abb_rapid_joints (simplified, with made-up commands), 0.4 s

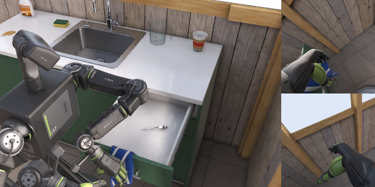R joints 37 65 -3 135 -126 79 -76, 471 -271 1098, 58 62 -54, 76 -65 6, 96, tips 15 -12 123, 21 106 124, 4 106 125, -13 107 122, -28 104 102. L joints 93 0 -107 118 54 -96 119, 350 -59 825, 1 8 -100, -100 0 -1, 70, tips 15 -4 124, 21 -89 126, 4 -89 125, -13 -89 122, -27 -91 109. Torso joints 334. Camera 708 -634 1832, -29 72 -63, 93 38 1
T_ROB_R: MoveAbsJ [37.1,64.6,-3.5,134.5,-126.3,79.0,-76.1], v10, fine, tool0;
T_ROB_R: g_MoveTo 96.0;
T_ROB_R: Set_thumb [14.9,-12.0,123.1];
T_ROB_R: Set_index [21.1,105.6,124.2];
T_ROB_R: Set_middle [3.9,106.3,125.3];
T_ROB_R: Set_ring [-12.5,106.7,121.6];
T_ROB_R: Set_little [-28.2,104.4,102.2];
T_ROB_L: MoveAbsJ [93.3,0.0,-106.9,117.8,54.1,-95.7,119.5], v10, fine, tool0;
T_ROB_L: g_MoveTo 70.2;
T_ROB_L: Set_thumb [14.7,-3.9,124.4];
T_ROB_L: Set_index [20.8,-89.3,125.6];
T_ROB_L: Set_middle [3.8,-88.9,125.0];
T_ROB_L: Set_ring [-13.1,-88.7,121.9];
T_ROB_L: Set_little [-27.4,-91.0,108.6];
Set_torso [334.4];

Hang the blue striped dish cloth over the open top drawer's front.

T_ROB_L: MoveAbsJ [93.9,-0.6,-105.6,117.3,55.2,-96.2,119.0], v30, fine, tool0;
T_ROB_L: g_MoveTo 70.0;
T_ROB_L: Set_thumb [14.7,-3.9,124.5];
T_ROB_L: Set_index [20.7,-89.8,125.6];
T_ROB_L: Set_middle [3.8,-89.3,125.0];
T_ROB_L: Set_ring [-12.9,-90.0,121.9];
T_ROB_L: Set_little [-27.3,-91.5,108.6];
